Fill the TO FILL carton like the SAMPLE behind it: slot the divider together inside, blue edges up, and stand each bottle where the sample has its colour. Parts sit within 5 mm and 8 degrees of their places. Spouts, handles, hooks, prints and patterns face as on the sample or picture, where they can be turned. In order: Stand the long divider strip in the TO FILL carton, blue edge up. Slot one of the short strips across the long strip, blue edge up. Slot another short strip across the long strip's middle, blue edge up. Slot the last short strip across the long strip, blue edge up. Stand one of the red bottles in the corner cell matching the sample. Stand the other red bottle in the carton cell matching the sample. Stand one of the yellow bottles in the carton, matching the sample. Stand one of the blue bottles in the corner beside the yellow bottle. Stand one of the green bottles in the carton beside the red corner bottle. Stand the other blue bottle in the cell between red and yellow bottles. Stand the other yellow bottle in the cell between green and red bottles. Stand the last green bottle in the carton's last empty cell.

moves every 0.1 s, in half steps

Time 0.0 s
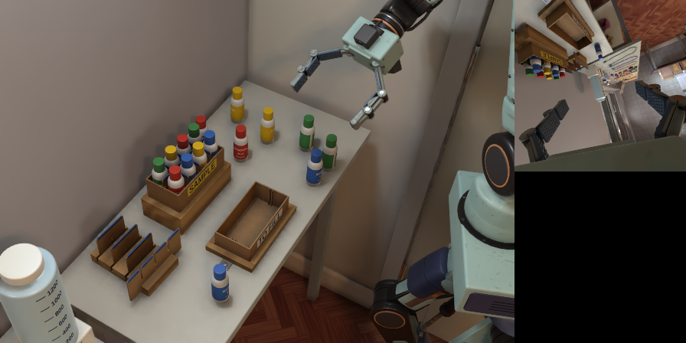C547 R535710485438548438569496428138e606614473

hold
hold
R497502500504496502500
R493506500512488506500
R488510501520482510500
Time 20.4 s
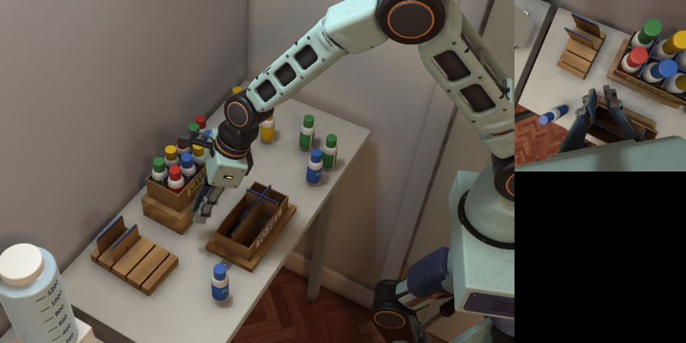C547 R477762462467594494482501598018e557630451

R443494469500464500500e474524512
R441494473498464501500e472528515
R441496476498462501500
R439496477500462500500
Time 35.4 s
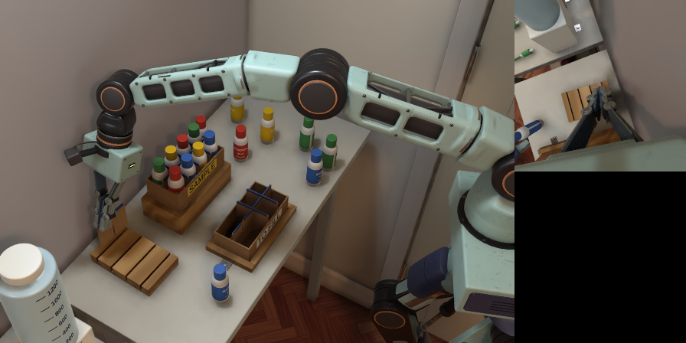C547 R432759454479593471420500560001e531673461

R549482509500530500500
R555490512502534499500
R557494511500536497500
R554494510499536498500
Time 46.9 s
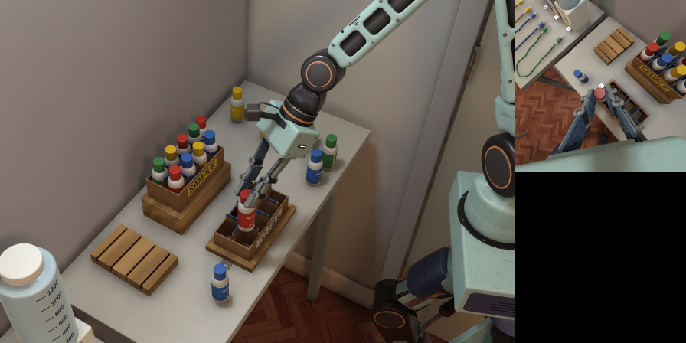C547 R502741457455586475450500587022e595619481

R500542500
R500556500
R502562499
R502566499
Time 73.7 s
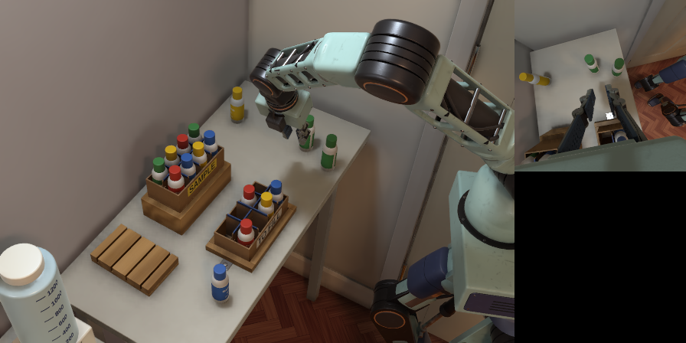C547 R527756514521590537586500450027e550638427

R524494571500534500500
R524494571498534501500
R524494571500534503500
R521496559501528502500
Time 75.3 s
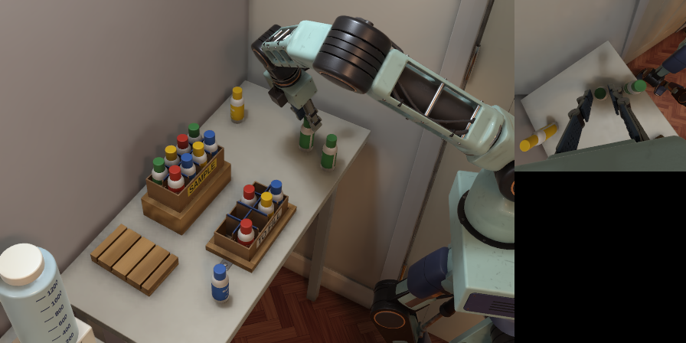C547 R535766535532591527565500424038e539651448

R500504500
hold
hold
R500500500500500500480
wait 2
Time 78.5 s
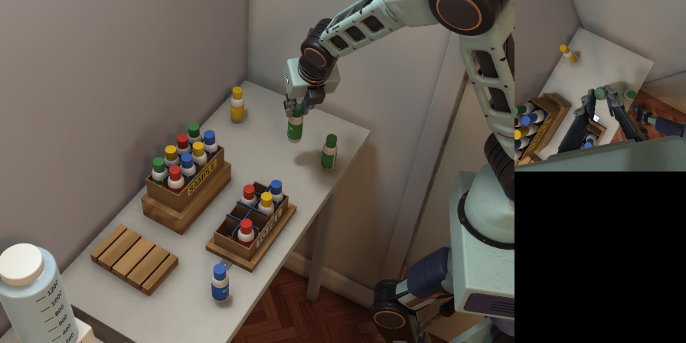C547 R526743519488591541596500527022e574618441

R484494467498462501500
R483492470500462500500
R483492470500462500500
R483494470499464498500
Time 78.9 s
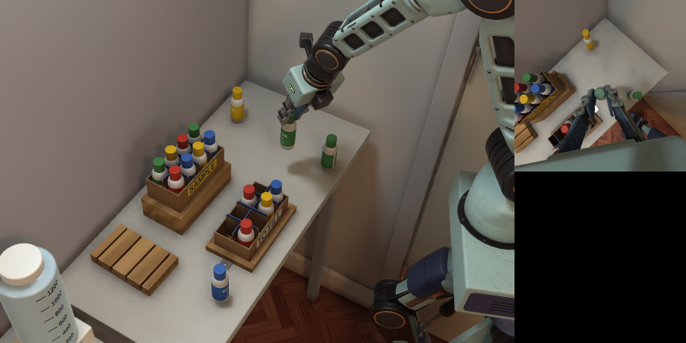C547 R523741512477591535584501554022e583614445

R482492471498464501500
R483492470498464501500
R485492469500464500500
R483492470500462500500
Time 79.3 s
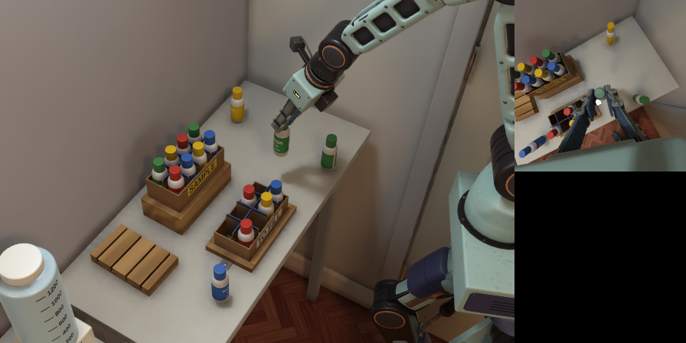C547 R519740505468591528567501575022e589612450

R482494471500462500500
R482494471498462501500
R482492468498462501500
R482492471500462500500
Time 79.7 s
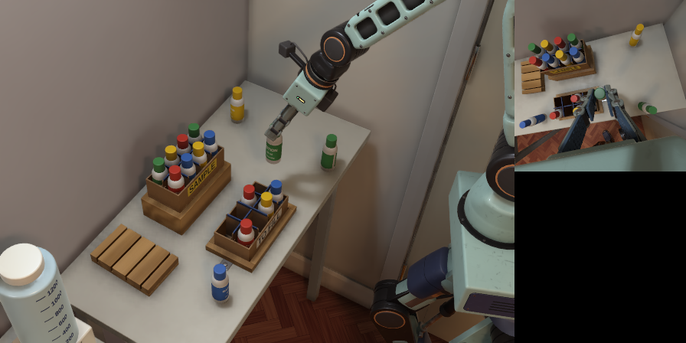C547 R515738499461590518543501590022e594611454

R481492470500462500500
R481492470500462500500
R483494470500462500500
R483494470500464500500
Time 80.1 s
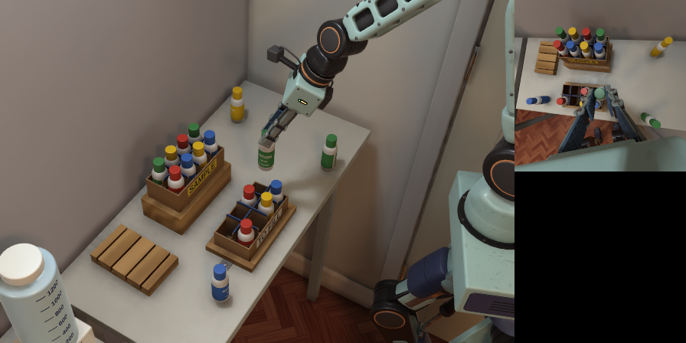C547 R511737492458591507516500599022e595611457

R482492471500464500500
R482492471500462500500e499504523
R482494471498462501500
R482494471498462501500
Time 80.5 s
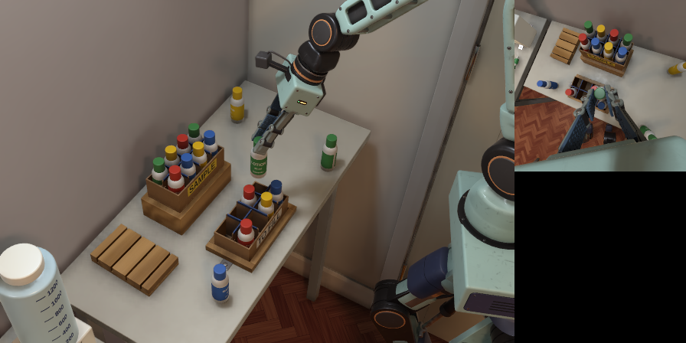C547 R507735486458591495488500599022e595612462

R481494470500462500500
R481492470500464500500
R482492471500464500500
R482494471500462500500
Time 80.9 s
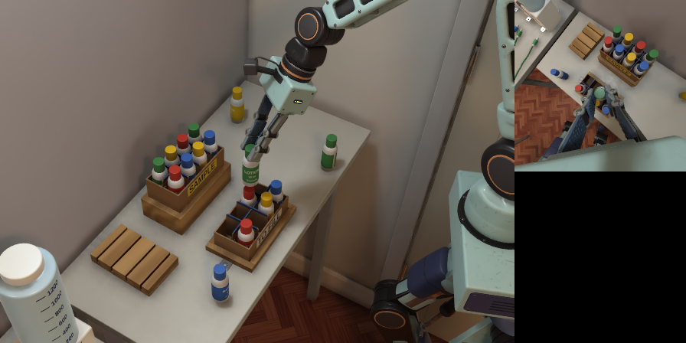C547 R503733479461591483460500592022e592613465

R482494471500464500500
R481494470498464501500
R481494470498464501500
R480496472500462500500
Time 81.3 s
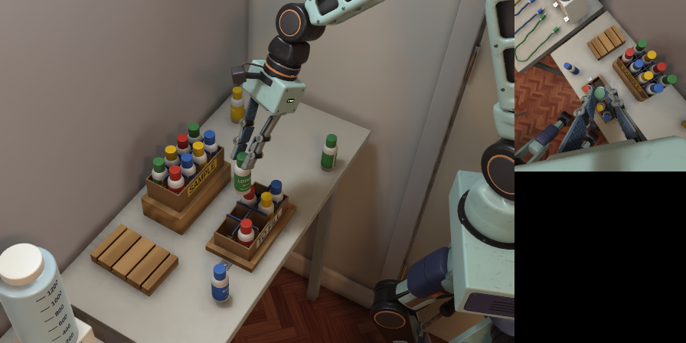C547 R499732473467590472436500577022e588616469

R479498471500462500500
R481498470500464500500
R481502470501464502500
R482506471500464503500
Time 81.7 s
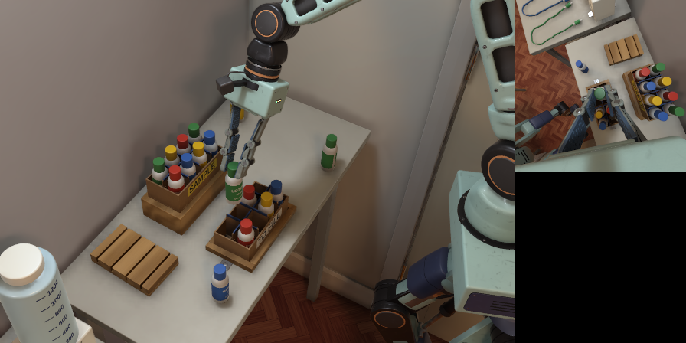C547 R494732466476591465417500556022e582620473

R486512478498468501500
R489514485500474500500
R495510494500484500500
R499504498
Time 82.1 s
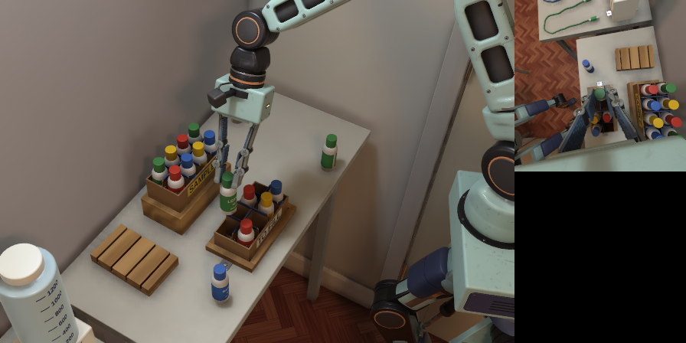C547 R492734462484590460408500538022e577624477

hold
hold
R500522500
R500544500
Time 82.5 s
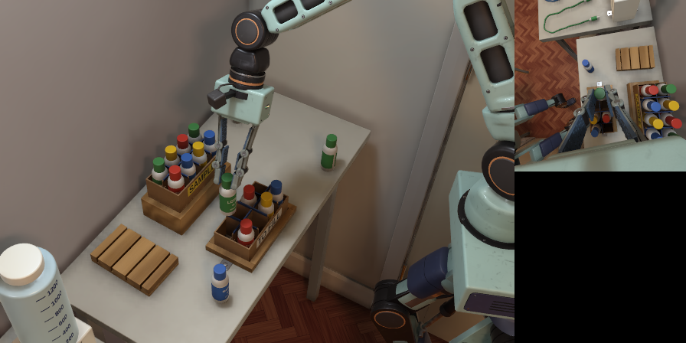C547 R492736462483590460408500538022e576625478

R500556500
R500560500
R500564500
R500566500
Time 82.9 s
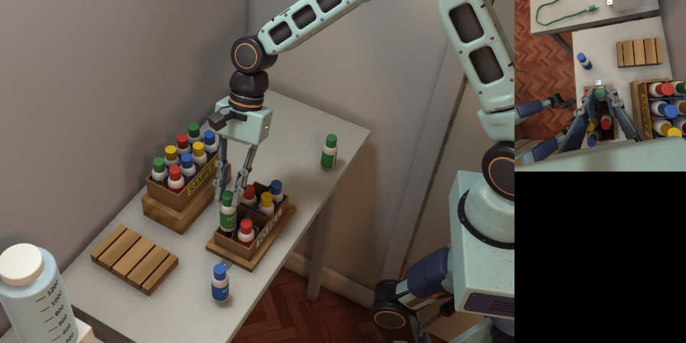C547 R492749462483590460408500538022e571630482

R500564500
R500556500
R501542502
R501526502
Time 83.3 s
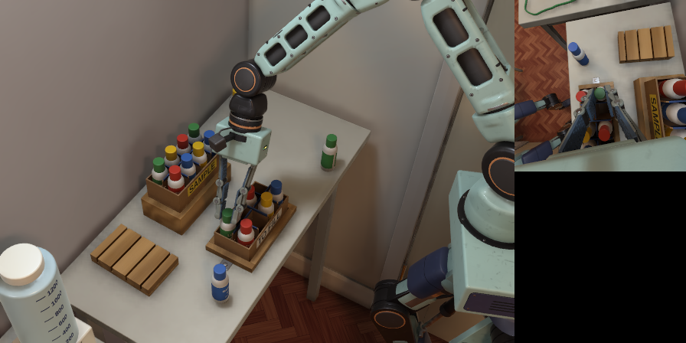C547 R492762462483590460408500538022e566637486

R500512500
hold
hold
R500502500502500499510
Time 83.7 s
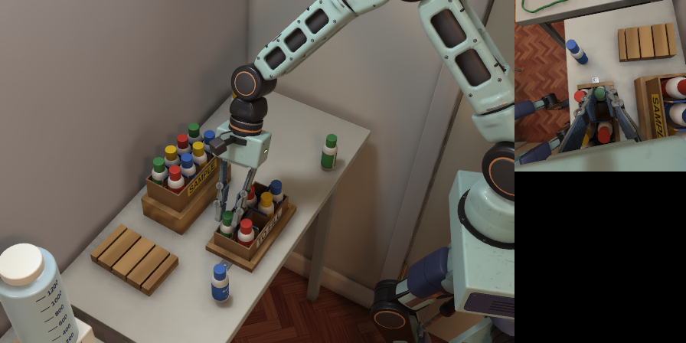C547 R492763462483590460408500538022e565637486

R500502500502500499505
R500502500500500500500
hold
hold
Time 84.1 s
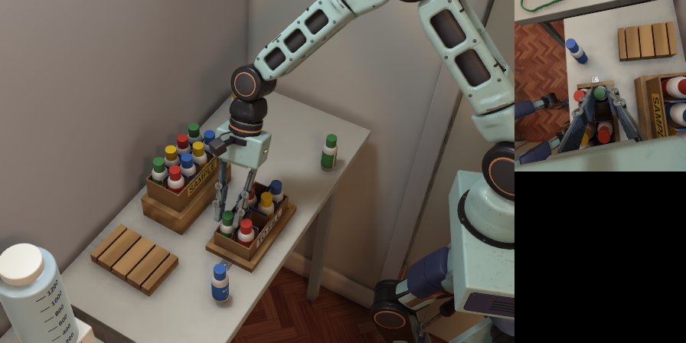C547 R492764462483590461408500538027e565638486

hold
R500472500
R499450496500502500500
R501458470498510501500
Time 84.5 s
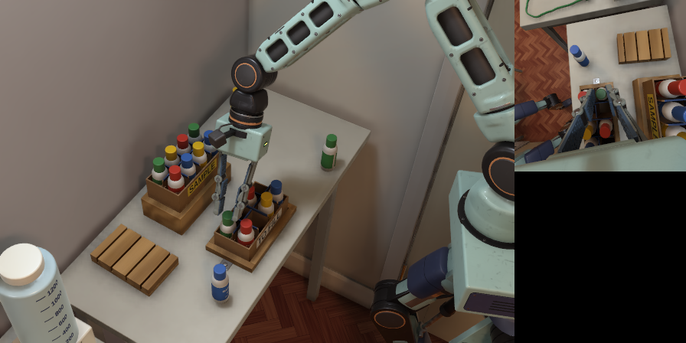C547 R491757461482590461408499540027e567634484

R499482441496516501500
R497490424496522501500
R496490416495528504500
R498488415495528504500
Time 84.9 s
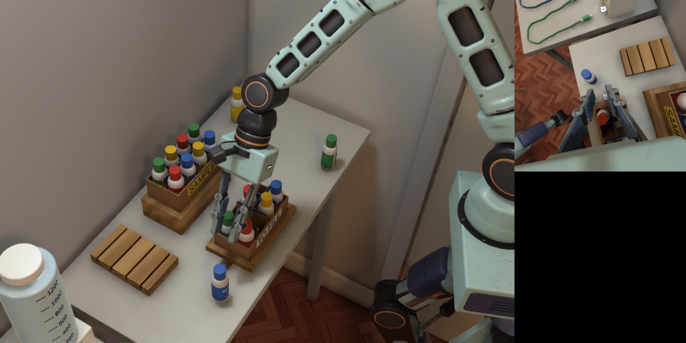C547 R491754444474589462417500556027e569629478

R499490420495526504500
R497492438497520502500
R498494460497514502500
R499496481
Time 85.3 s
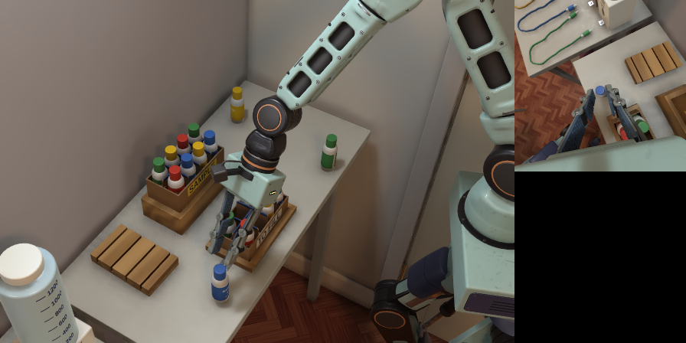C547 R491753433468587464425500567027e570625471

R501500494500502500500
R499500498
hold
R500502500498500501511
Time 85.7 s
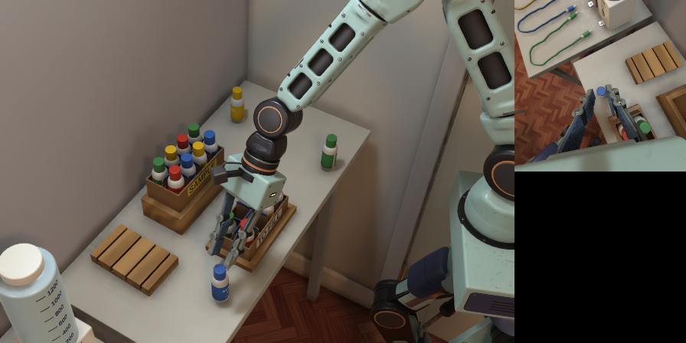C547 R491753432467588464426500567027e570625470

R498516497
R494530492
R493538493
R494538495
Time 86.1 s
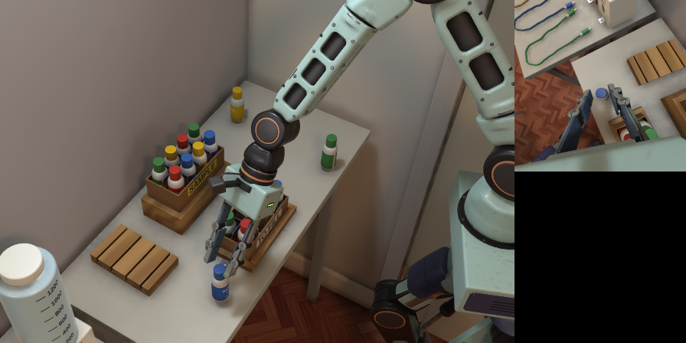C547 R490759431467587464426500567038e566629472

R498534497
R500528497
R502516499
hold
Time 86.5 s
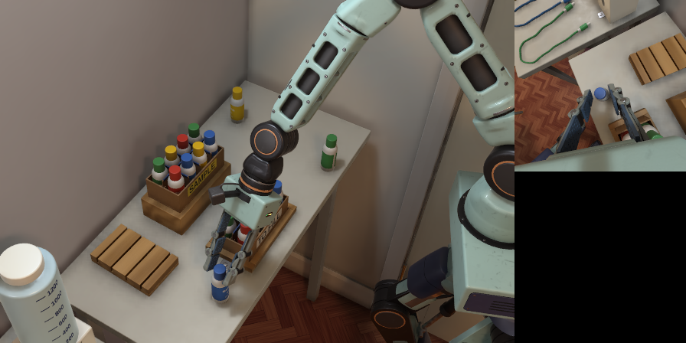C547 R490764430467587464426500567038e562633475

hold
hold
R498500501502500499480
hold
hold
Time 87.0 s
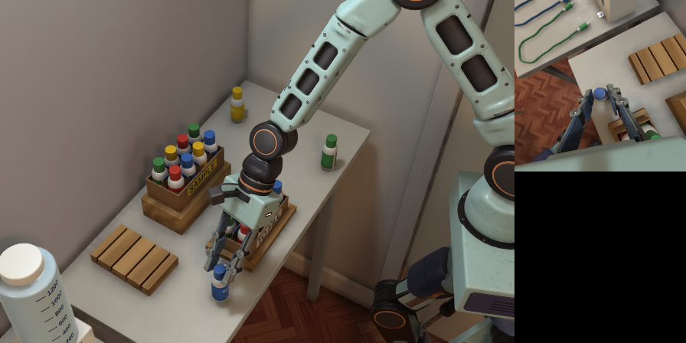C547 R490764430468588464426500567028e562632474

hold
hold
hold
R502500499500500500494
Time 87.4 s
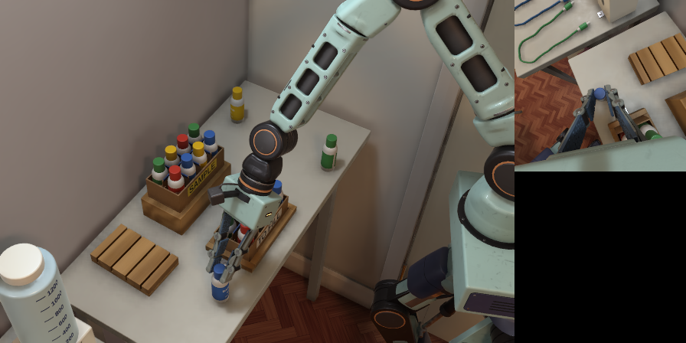C547 R490764430467588464426500567022e562632474

hold
R500500500
hold
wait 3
R500480500500502500500
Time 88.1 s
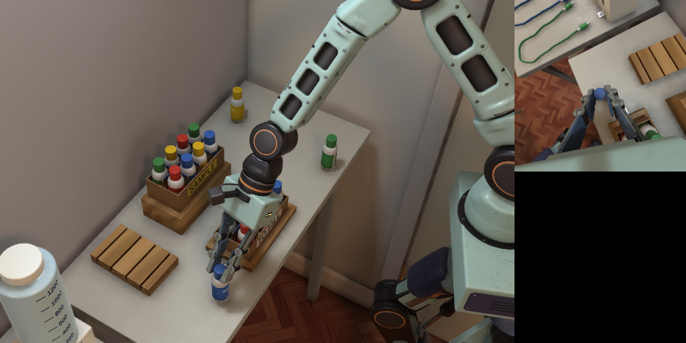C547 R490764430467588464426500567022e562632474

R500458500500504500500
R504434505500508500500
R505418511500514500500
R512414526500514500500
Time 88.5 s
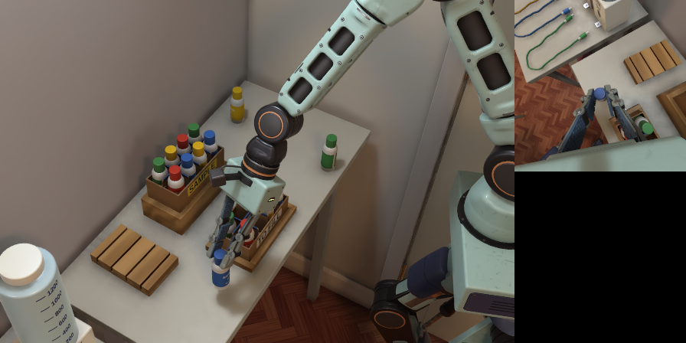C547 R490751432465588467431500572022e571623467

R520422542500514500500
R528436559497514500500
R533452570497514500500e561472485
R536466577500514500500e555478485
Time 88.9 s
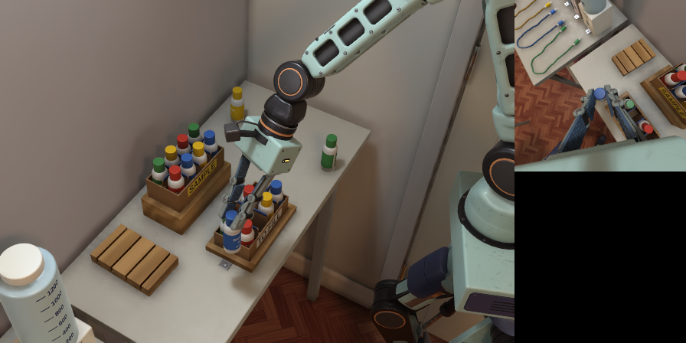C547 R496737444462587470439500579022e587615463

R539474581502514499500
R540482582502514499500
R536488577500514500500
R528504559500512500500
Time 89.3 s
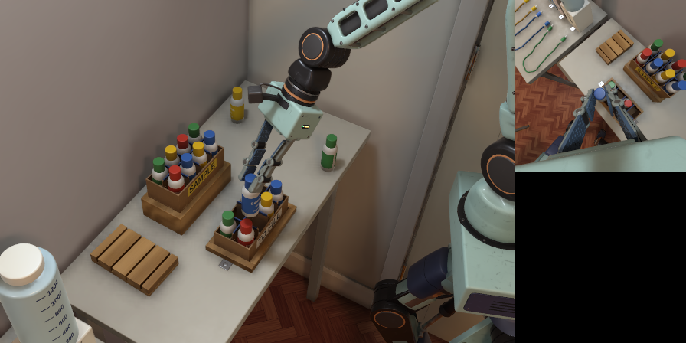C547 R505732462459587475448500585022e596612461

R517516534
R506514515502504499500
hold
hold
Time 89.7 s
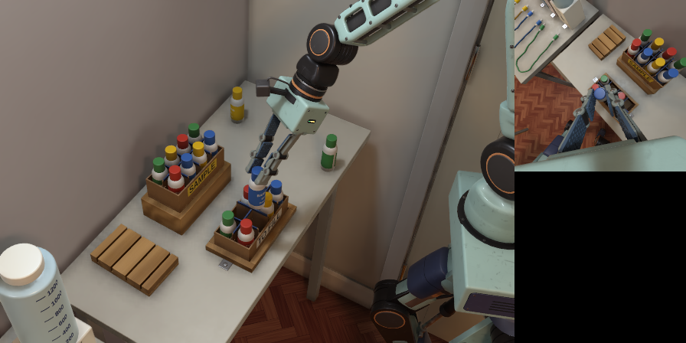C547 R507735467458588477451500587022e596612463

hold
R502522499
R502544499498498501500
R500556500
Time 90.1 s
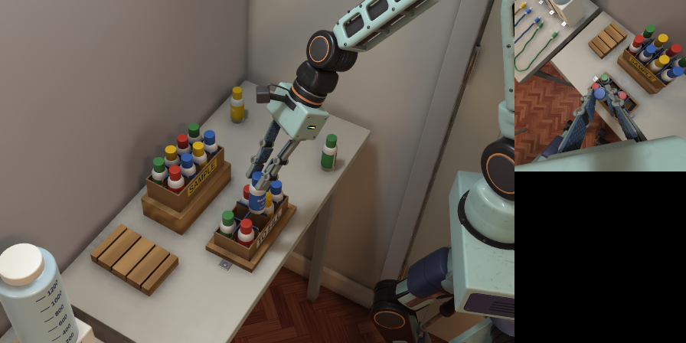C547 R507740466458588476450500587022e594614466

R501558502
R500564500
R500566500
R502564499
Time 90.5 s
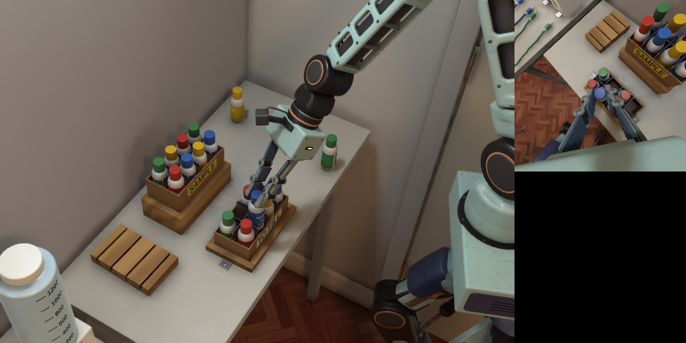C547 R507753466458587476450500587022e587620479

R503556500
R500542500
R500528500
R500512500
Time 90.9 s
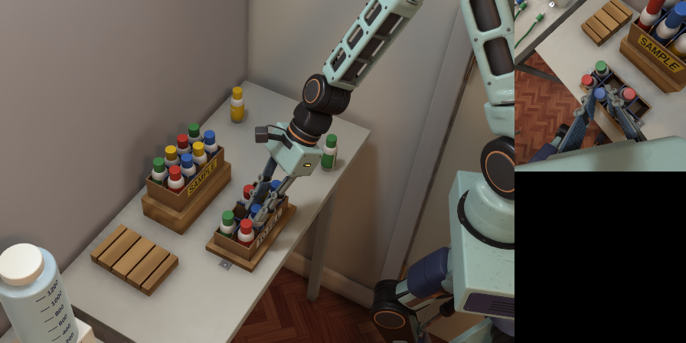C547 R507763466458587476450500587022e583628488

hold
hold
R500500500500500500510
R500500500500500500504
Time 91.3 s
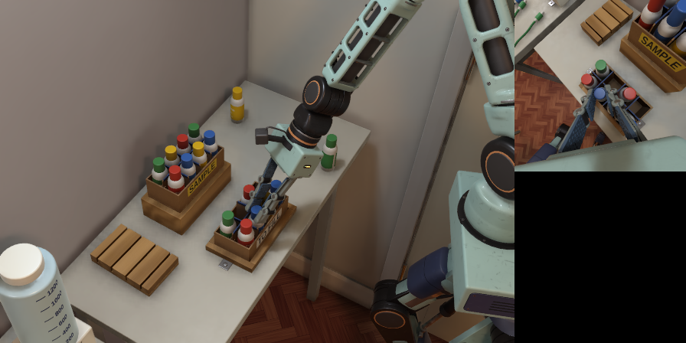C547 R507763466458587476450500587023e583628489

hold
hold
hold
hold
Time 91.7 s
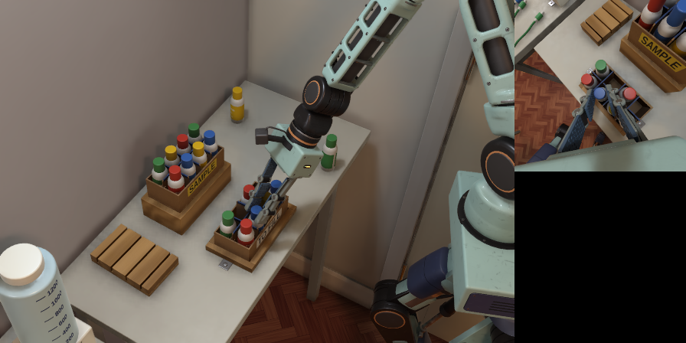C547 R507763466458587476450500587027e583628489

R500474500
R500450503502502499500
R500446510500512497500
R496456522502524496500
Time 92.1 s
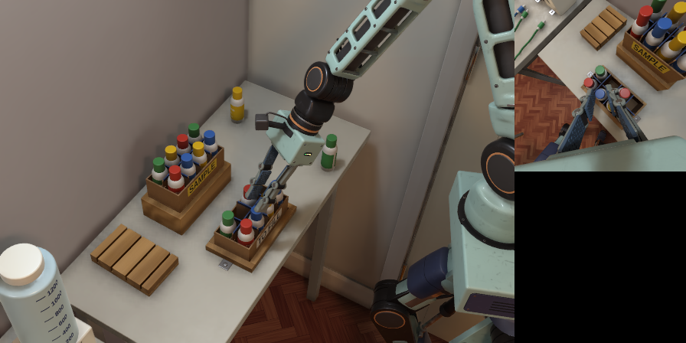C547 R507754468458588479456500590027e586621479

R493476542502532496500
R493490555502534496500
R493500562502536496500
R492500560502536496500
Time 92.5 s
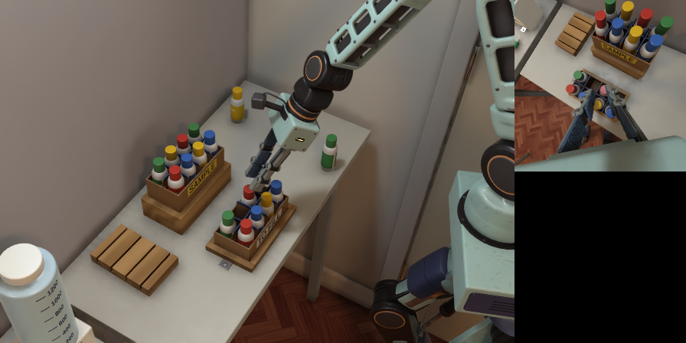C547 R506752480457590492481500598026e586618472

R492500560500536497500
R491500563500534497500
R491502563500534497500
R490502561500536497500
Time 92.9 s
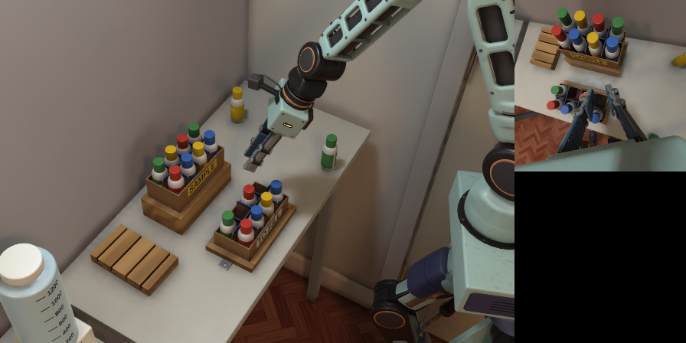C547 R503752493458591502507501600027e582619469

R493500562500536497500
R493500562502536499500
R491500563502536499500
R490502561502536499500
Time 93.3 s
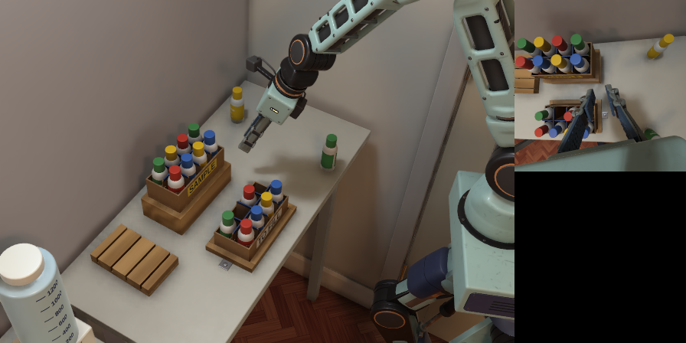C547 R502753507461591513534501594027e575620465

R492502560501536502500
R493502562502536503500
R492500565502536503500
R490500561504534502500e455522476
